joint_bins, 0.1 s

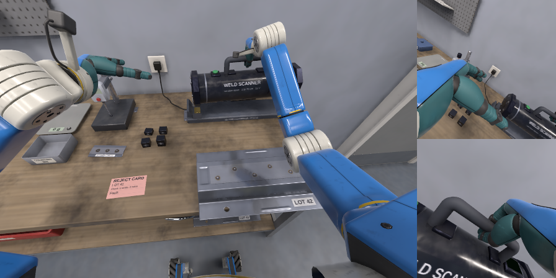R joints 55 21 -2 77 6 -74 19, 804 -240 1153, 38 -6 -92, 92 -12 38, 0, tips 15 39 124, 21 46 124, 5 42 122. L joints 44 55 -14 142 36 -92 133, 540 130 1271, 61 -69 -39, -72 -68 9, 96, tips 15 12 123, 21 -106 124, 4 -106 125. Torso joints 669. Base. Head -6 48. Camera 140 -11 1456, 66 -7 -75, -10 -99 0

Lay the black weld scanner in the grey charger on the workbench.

127 127 128 125 127 130 130 0 128 128 128 128 128 128 128 128 128 128 128 128 128 128 128 128 255 128 128 128 128 128 128 128 128 128 128 128 128 128 128 128
